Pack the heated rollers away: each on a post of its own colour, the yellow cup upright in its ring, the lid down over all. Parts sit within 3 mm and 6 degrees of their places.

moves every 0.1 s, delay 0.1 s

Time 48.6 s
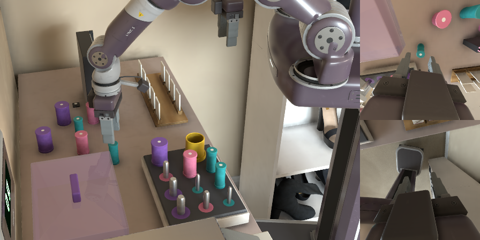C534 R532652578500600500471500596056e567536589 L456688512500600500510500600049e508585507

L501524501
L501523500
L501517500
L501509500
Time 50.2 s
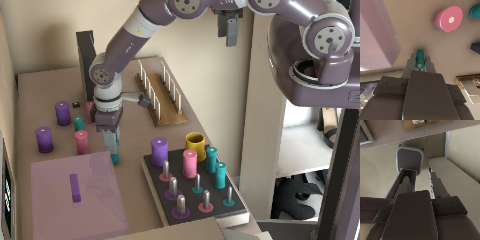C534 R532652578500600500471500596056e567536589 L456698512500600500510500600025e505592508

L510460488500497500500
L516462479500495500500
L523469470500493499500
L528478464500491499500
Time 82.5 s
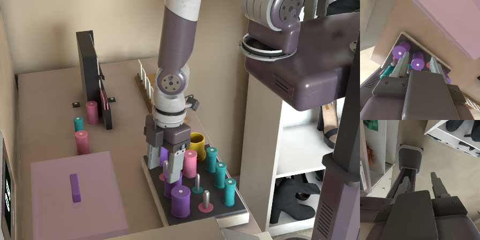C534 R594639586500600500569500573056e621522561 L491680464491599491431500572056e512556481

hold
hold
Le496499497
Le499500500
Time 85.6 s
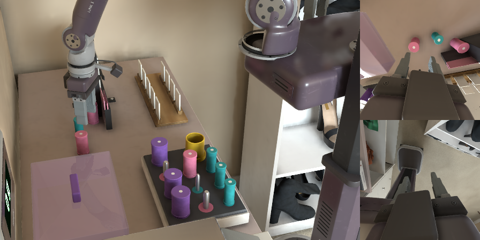C534 R594639586500600500569500573056e621523561 L436685529498600500521501598050e477569521

L479504527500505499500
L486505519500503500500
L492505510501502500500
L496503504
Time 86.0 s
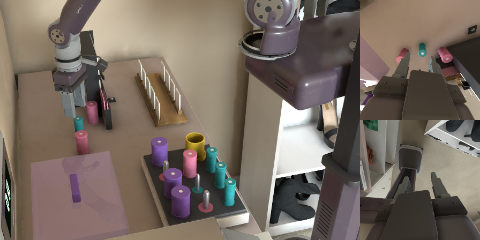C534 R594639586500600500569500573056e621523561 L427688540501600500527500596050e474579527

L500502500
hold
hold
L503502501
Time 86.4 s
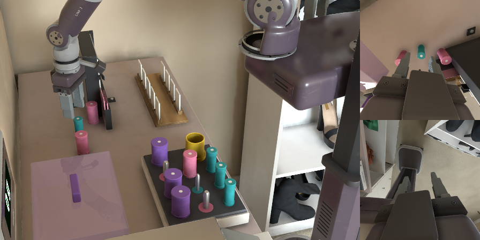C534 R594639586500600500569500573056e621523561 L427689540500600500528499596050e474581528

L505507503
L505512503
L504514501
L502515500
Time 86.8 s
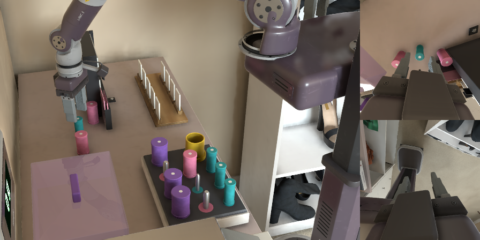C534 R594639586500600500569500573056e621523561 L428693541501600500528499596050e474583529

L501516500
L501513500
L501510500
L501506500
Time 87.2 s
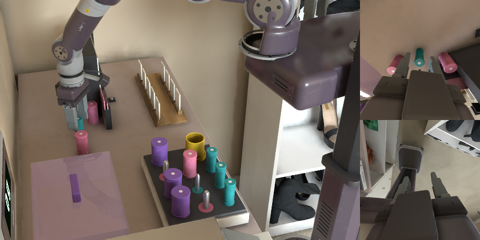C534 R594639586500600500569500573056e621523561 L428700541501600500528499596050e473590529

L501503500
hold
hold
L501498499500500500460
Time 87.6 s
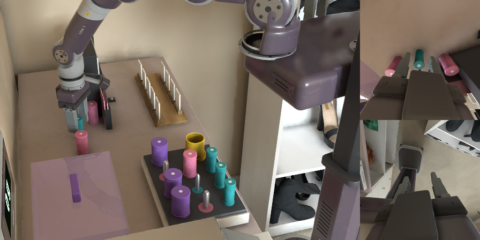C534 R594639586500600500569500573056e621523561 L428702542500600500528499596050e473592529

L501498499500500500460
L501499499500500500460
L502499500500500500475
L502498500
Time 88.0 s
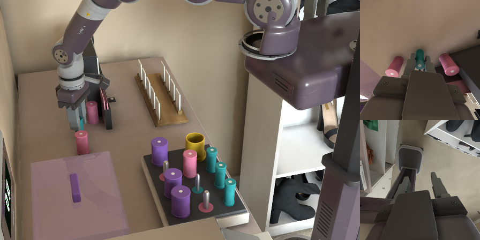C534 R594639586500600500569500573056e621523561 L428701541501600500528499596025e473592529

L501494500
L501488499
L502476498
L504466497
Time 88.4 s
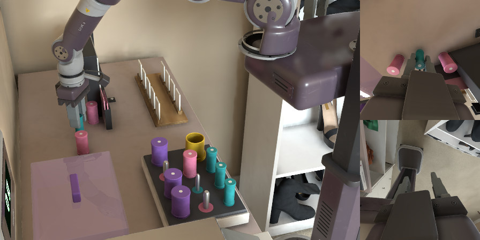C534 R594639586500600500569500573056e621523561 L428698541501600500528499596025e473589529

L510460493500499500500
L516457487500498500500
L523459481500497499500
L529465476499496499500
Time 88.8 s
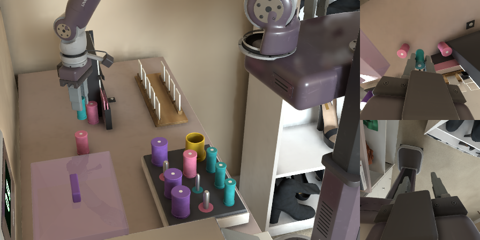C534 R594639586500600500569500573056e621523561 L433681537499600501526499597025e476572527

L534472472499495499500
L537478469500494499500
L539484468500493499500
L541488467500492499500
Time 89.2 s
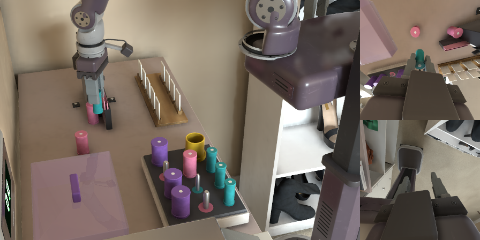C534 R594639586500600500569500573056e621523561 L447670525499600501518499598025e484555520

L542491466500491499500
L542494466499490499500
L541496466499489499500
L541498466499488499500
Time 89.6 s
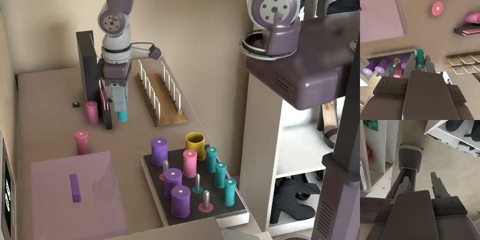C534 R594639586500600500569500573056e621523561 L465667511500600501503499600025e491545511

L542500466500487499500
L541500467500486500500
L540500467499484500500
L540501468499482499500
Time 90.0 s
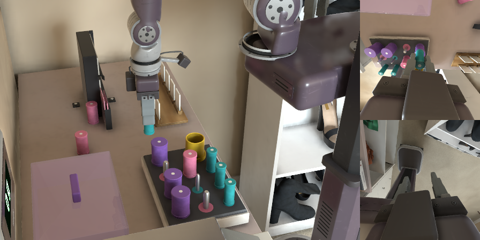C534 R594639586500600500569500573056e621523561 L483667496500600501483499599025e497541500

L537503470499482499500
L534504473500482500500
L531504476500482500500
L528505479500482500500
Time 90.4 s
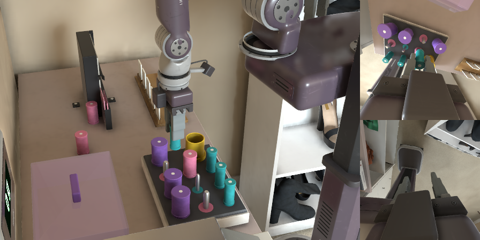C534 R594639586500600500569500573056e621523561 L498668483500600500457500590025e502541487

L524506481500484500500
L520507484500487499500
L514508489499490499500
L509508493499493500500
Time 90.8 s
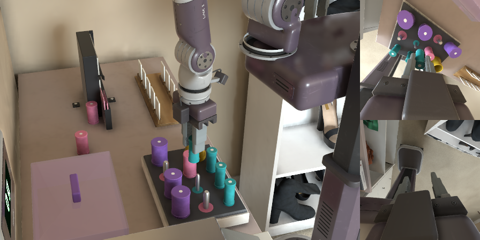C534 R594639586500600500569500573056e621523561 L508671475500600501438499579025e507543475

L506506497499496500500
L503503499
L501501500500500500500
hold
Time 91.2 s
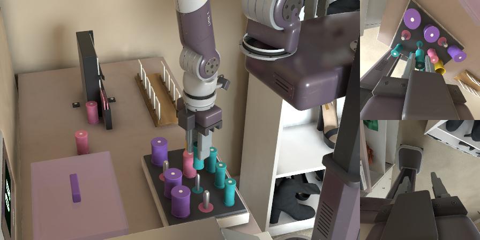C534 R594639586500600500569500573056e621523561 L510674474501600500434500575025e508546472

hold
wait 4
L500499502
hold
hold
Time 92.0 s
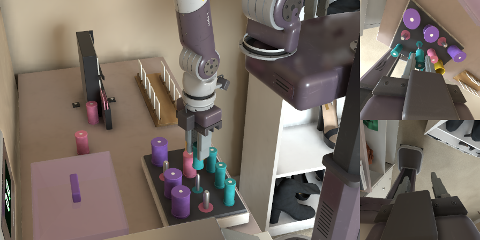C534 R594639586500600500569500573056e621523561 L510674474501600500434500575025e508547472

hold
L501504499
L501509498
L501515499
L500519500
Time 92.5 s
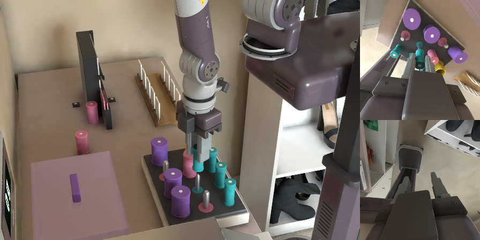C534 R594639586500600500569500573056e621523561 L510676473501600501434500575025e507549471

L500522501
L500524502
L501521502
L500515502
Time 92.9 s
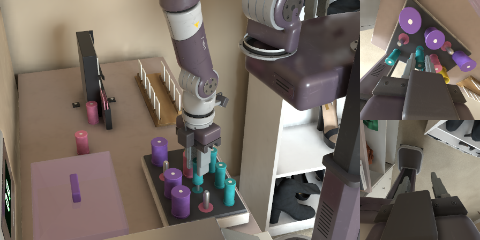C534 R594639586500600500569500573056e621523561 L510686473501600500434501575025e502559467

L500508502
L500503502500500500515
hold
hold
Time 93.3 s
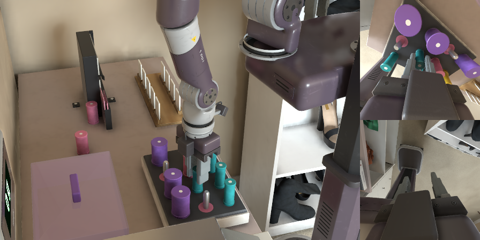C534 R594639585500600500569500573056e621523561 L510691473501600500434501575025e500564465

hold
L501498500
L501495500
L501490500
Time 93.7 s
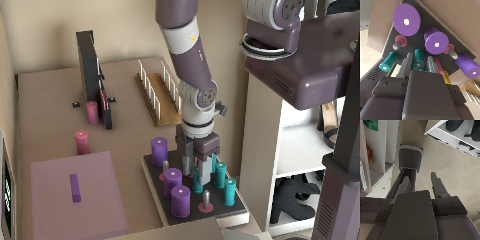C534 R594639586500600500569500573056e621523561 L510691473501600500434501575040e500564466

L501482501
L499477503500501500500
L491481507500506500500
L482488512501512500500
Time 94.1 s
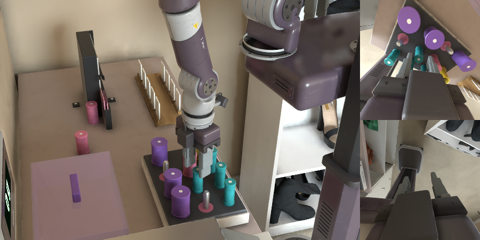C534 R594639586500600500569500573056e621523561 L510684473501600500435501576040e502557468

L475493517501515500500
L470496520500517500518
L466498523500518500500
L463499524500518501500
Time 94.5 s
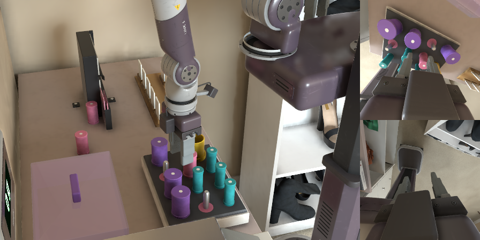C534 R594639586500600500569500573056e621523561 L499680480501600500452501588040e497553480

L461500525501517501500
L459501526500517500500
L458502527500516500500
L458503528500514501500e487508527
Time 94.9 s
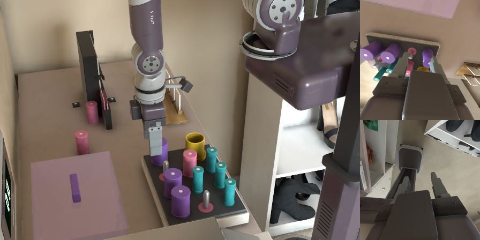C534 R594639586500600500569500573056e621523561 L481680491501600500477500597058e490553494

Re500500501 L458503529501512501500e490511524
L457502529501511501500
L457503529501510501500
L457504528500509501500
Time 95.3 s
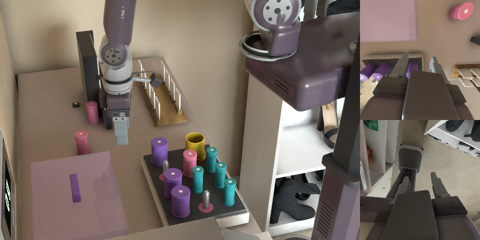C534 R594639586500600500569500573056e621522561 L462681503501600500496500600058e484558505

L457504527500508501500
L459505526501507501500
L463506524501506501500
L469507520500505501500
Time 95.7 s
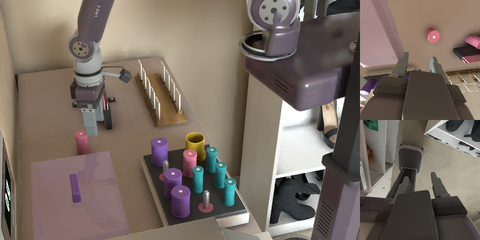C534 R594639586500600500569500573056e621523561 L443684515501600500509500600058e479566513

L479509513
L488509507501501501500
L496507503
hold
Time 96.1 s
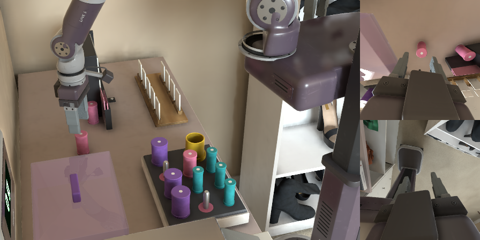C534 R594639586500600500569500573056e621523561 L433688522501600500514500599058e475575517

L501500500
hold
hold
hold
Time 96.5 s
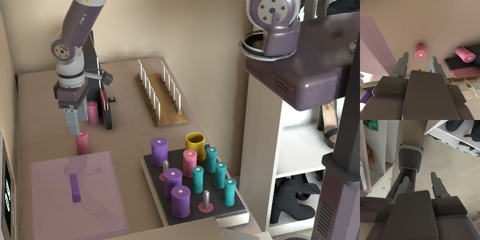C534 R594639586500600500569500573056e621523561 L433689522500600501514499599058e475576517

hold
L501499499
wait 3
L503508500
L504517502
L503522502
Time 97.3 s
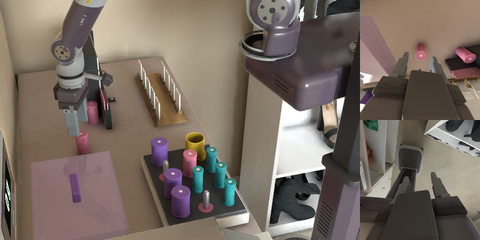C534 R594639586500600500569500573056e621523561 L433690522500600501514499599058e474577517

L501522501
L502517500
L502509500
L501503500
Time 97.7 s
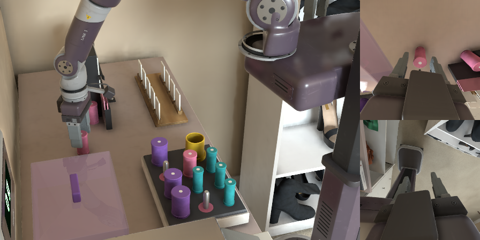C534 R594639586500600500569500573056e621523561 L433700523501600501514499599058e473585517

hold
hold
L501498500500500500460
L501499500500500500460
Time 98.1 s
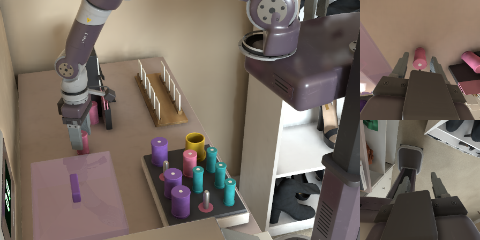C534 R594639586500600500569500573056e621523561 L434701523500600501514499599058e473586518

L501499500500500500460
L502499499500500500467
L501498499
L501494500
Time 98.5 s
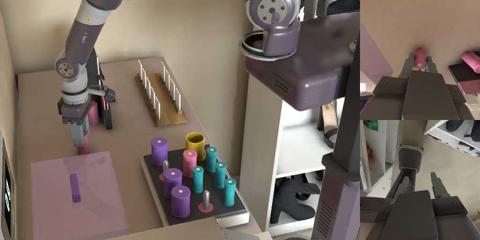C534 R594639586500600500569500573056e621523561 L434701523501600500514499599033e473586518

L501488500
L503477499
L505467497
L509460493500499500500
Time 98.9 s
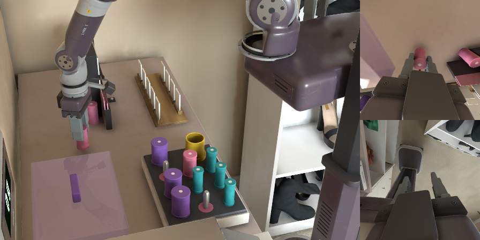C534 R594639586500600500569500573056e621523561 L434694522500600501514499599033e474581517

L515457488500498499500
L522460483500496499500
L528465478499494499500
L533471473499493499500
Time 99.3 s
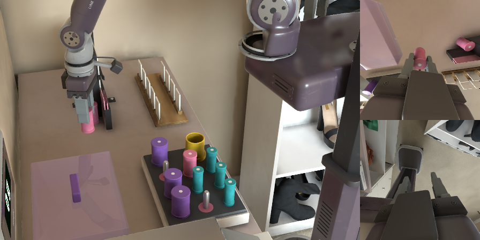C534 R594639586500600500569500573056e621523561 L441677517500600501509499600033e480564514

L537478471500492499500
L539483470500491499500
L541487468500490499500
L541492467500489500500
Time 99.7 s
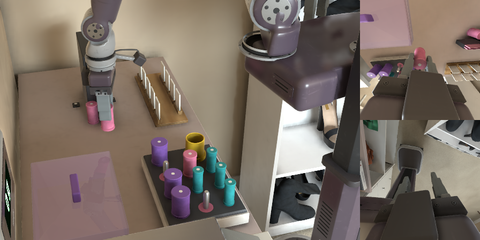C534 R594639586500600500569500573056e621523561 L457668504500600501497499600033e489550506

L542495467499488500500
L542496468499486499500
L542498468499485499500
L541500468500484499500
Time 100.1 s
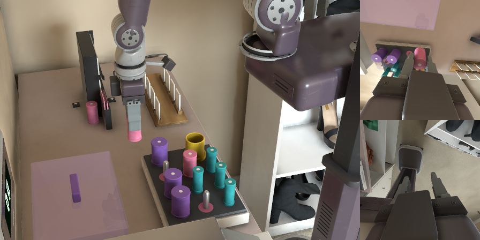C534 R594639586500600500569500573056e621523561 L475666490500600501477499597033e497543497

L540500469500482499500
L539500471499482499500
L537501472499482499500
L534502474499482500500
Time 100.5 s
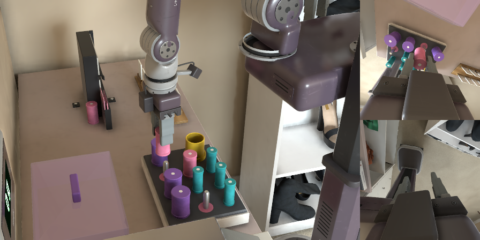C534 R594639586500600500569500573056e621523561 L492666477500600501453499588033e505541486

L532503475499482500500
L531504477500482499500
Re500499500 L529505478500482499500e520505481
L525507480499484500500e521508485
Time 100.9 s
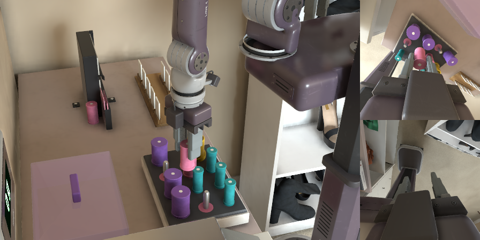C534 R594639586500600500569500573056e621523561 L506668466500600501431500572033e513542475

Re498499501 L521507483499487500500e518509488
Re497496503 L516508488500490500500e513509492
Re497497502 L510509492500493500500e509510495
L505507496e504508498
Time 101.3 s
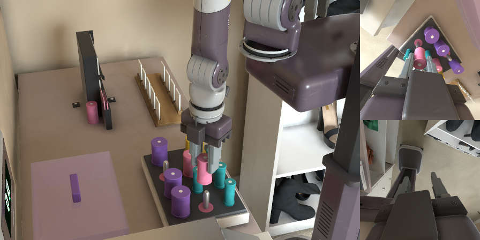C534 R594639586500600500569500573056e621522561 L514672459500600501419500559033e520545469

Re501500499 L502503499e502504501
hold
hold
L501499500
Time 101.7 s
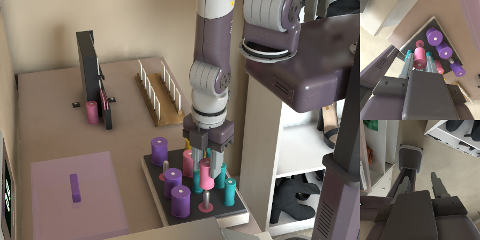C534 R594639586500600500569500573056e621522561 L514674459500600501418500557033e522548469

hold
hold
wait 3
L500500502
hold
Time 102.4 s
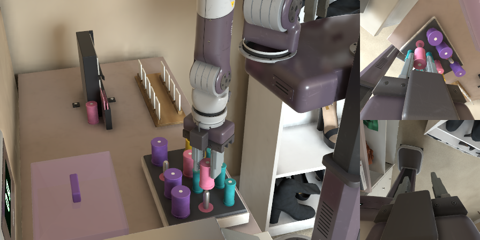C534 R594639586500600500569500573056e621522561 L515674458500600501418500557033e522548469

hold
hold
L501503500
L501508500
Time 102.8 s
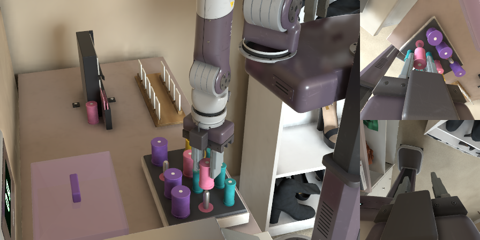C534 R594639586500600500569500573056e621522561 L514674459500600501418500557033e522548469

Re500499500 L500514500e496514496
Re500499500 L500519500e496519495
L501522501
L501524502
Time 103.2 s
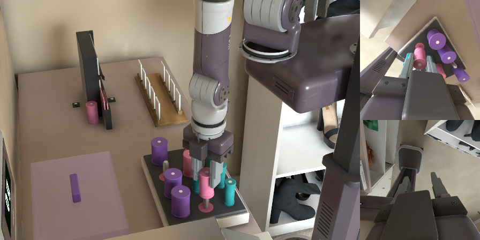C534 R594639586500600500569500573056e621522562 L515682458500600500418500557033e520554467

L500520501
L500515501
L500508501
L500503502500500500516
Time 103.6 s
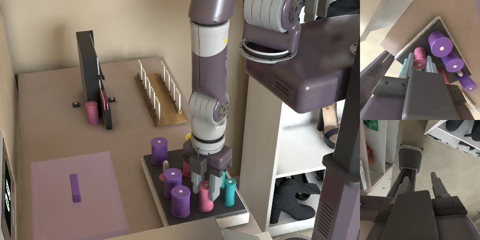C534 R594639585500600500569500573056e621522562 L515690458500600501418500557033e517562463

hold
L500500501
hold
L501498500
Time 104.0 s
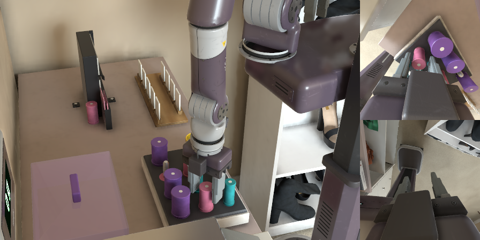C534 R594639586500600500569500573056e621522562 L514691459501600501418500557049e517563462

L501494501
L501489501
L501482501
L500478502500502500500
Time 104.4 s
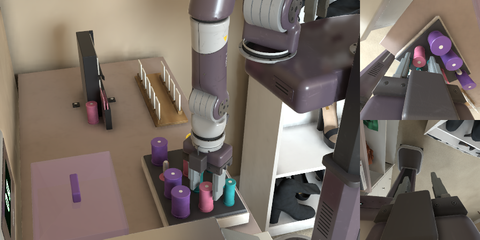C534 R594639586500600500569500573056e621522562 L515687459500600501418500557049e518561463

L498483504500506500500
L495491506500510500500
L493495508500514500500
L492496510500516500500
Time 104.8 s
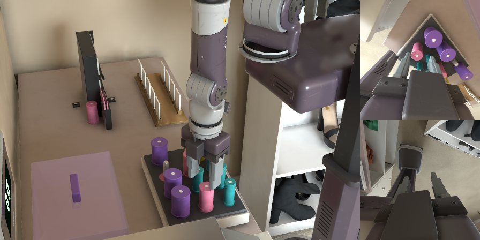C534 R594639586500600500569500573056e621522562 L513681460500600500425500566049e519555467

L492497511500517500500
L492497511500518500492
L492498511500518500500
L492499511500519500500
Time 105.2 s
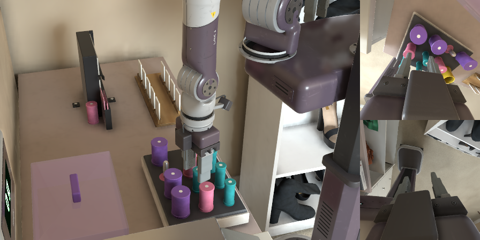C534 R594639586500600500569500573056e621522562 L509680465501600500445500584041e516553472

L492499511500519500500
L492498511501518500500
L492498511501518501500
L492499511500518501500
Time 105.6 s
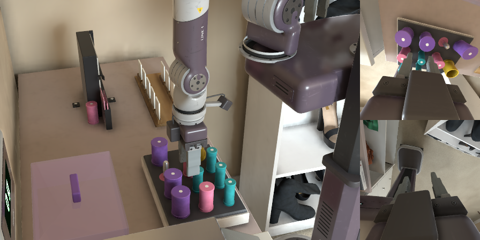C534 R594639586500600500569500573056e621522562 L505679469501600500471500596041e512553475

L492499511500518500500
L492499511500518500500
L492499511500518500500
L492499510500518501500
